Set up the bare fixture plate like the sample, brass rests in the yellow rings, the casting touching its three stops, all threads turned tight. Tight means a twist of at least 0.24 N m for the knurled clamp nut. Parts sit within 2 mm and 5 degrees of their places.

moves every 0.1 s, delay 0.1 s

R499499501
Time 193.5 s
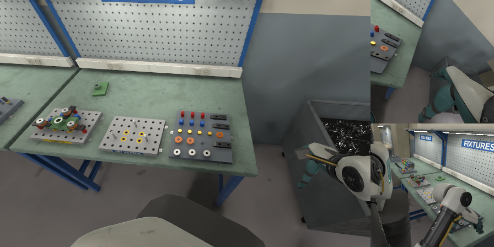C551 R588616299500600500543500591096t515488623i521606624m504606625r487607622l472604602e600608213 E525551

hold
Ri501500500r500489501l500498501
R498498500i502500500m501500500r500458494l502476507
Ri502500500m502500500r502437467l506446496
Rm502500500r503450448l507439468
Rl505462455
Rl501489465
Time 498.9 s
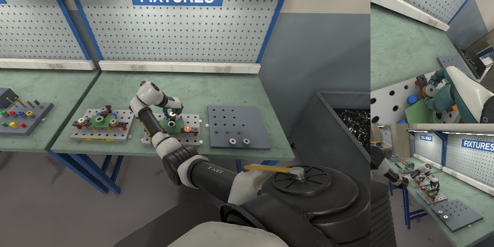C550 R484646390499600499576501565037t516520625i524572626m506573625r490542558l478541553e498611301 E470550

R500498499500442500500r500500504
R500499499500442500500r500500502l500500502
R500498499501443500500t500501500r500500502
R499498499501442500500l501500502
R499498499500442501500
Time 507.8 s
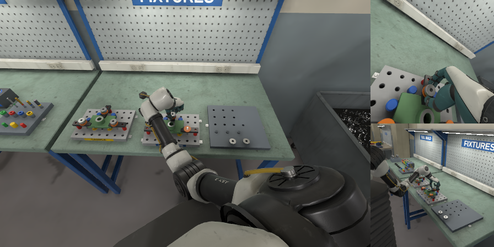C550 R484646390500600500533500595030t515525624i523569625m507570625r490540566l479539559e504619294 E470550

Rt500499500i500499500m500496500
R499498498500501500500t500501500i500498500m499500500
R499499498500510500500t501512497i499493498m499496498r500500499l500500499
R499499498500521500500t502525492i499487496m499490496r500500497l500500497
R499498498500528500500t504534487i498482494m500485494
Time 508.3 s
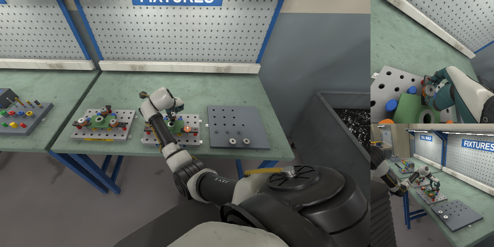C550 R484646390500600500539500592025t514527624i524567626m506567625r490540565l479539559e504618294 E470550

R499498499500529500500t506531488r500500497l501500497
R500498499500529500500t507523492i497487496m500489496r500500497l501501498
R500498499500528500500t510526490i496486495m499487495l501501498
R500497498500521499500t512530489i496484495m499486494r500500497l500500498
Rt513531488m499485494l500500498
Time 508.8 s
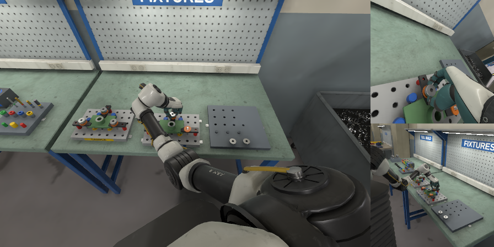C550 R484646390499600500578500563022t509529623i525566625m506566625r490540561l479540555e498611300 E470550

R501497498500503500500t513532487i497483494r500501497l500500498
Rl500501498
R501498498i496483494
Rr499501498l500501499
hold
R501498498500504500500
R501498498500515500500t511532487r500501499
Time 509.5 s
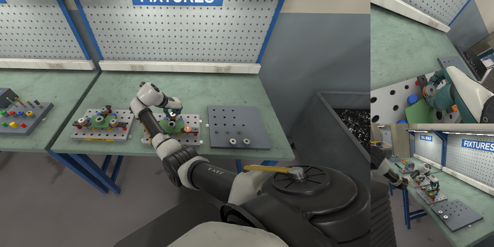C550 R484646389500600500581500559022t512529624i525566625m506566625r490542556l478541551e497610302 E470550

R501498498500521500500
R501498498500515499500
hold
Rt514532487m499484493
hold
